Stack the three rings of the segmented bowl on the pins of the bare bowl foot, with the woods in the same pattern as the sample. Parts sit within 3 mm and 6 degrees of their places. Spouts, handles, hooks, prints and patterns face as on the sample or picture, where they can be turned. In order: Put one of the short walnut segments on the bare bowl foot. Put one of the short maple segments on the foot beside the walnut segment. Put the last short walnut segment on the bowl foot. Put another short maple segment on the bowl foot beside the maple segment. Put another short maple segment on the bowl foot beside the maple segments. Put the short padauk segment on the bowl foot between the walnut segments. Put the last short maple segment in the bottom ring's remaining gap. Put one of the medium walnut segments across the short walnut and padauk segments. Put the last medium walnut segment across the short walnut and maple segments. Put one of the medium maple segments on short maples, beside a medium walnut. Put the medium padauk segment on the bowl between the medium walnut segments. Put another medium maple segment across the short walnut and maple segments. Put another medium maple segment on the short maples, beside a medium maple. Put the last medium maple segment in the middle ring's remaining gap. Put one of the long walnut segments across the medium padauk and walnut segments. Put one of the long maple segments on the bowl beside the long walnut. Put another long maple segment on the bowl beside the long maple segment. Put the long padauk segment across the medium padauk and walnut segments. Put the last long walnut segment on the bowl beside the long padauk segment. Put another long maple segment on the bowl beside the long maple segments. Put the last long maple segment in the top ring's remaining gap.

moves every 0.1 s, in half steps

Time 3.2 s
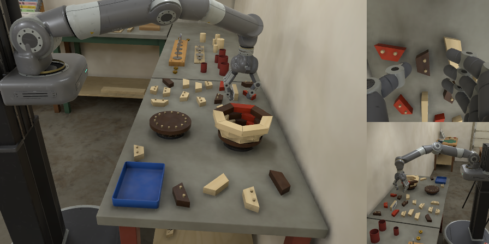C530 R565632541499600500400499507055t500460676i530538678m500538678r470538678e484536488

R516528543501484499500
R512520533500488497500
R508514523500492497500
R504508513500494500500
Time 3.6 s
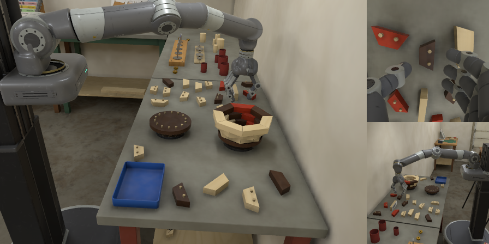C530 R567637548500600500400500498055t500460676i530538678m500538678r470538678e484546497

R503502503500498500500
hold
hold
hold
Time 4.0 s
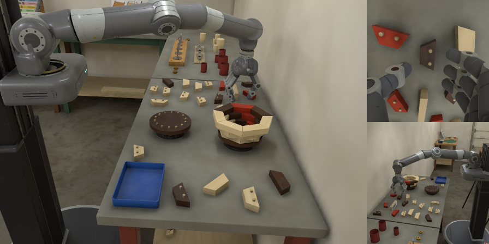C530 R567637548500600500400500498055t500460676i530538678m500538678r470538678e484547499

hold
R500500497
R500502494
R502508493
R500516494
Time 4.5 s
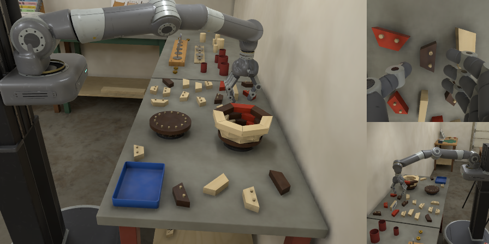C530 R567638547500600500400500498055t500460676i530538678m500538678r470538678e484547498

R500522497
R500532497
R500540500
R500540500
